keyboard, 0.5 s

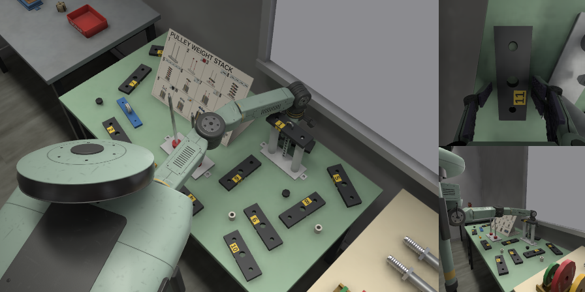R 262 1399 1020, 0 100 0, -51 1 -86, 75. Base. Camera 1418, -1 82 57, 100 1 0

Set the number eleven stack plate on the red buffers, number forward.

> f1 x41
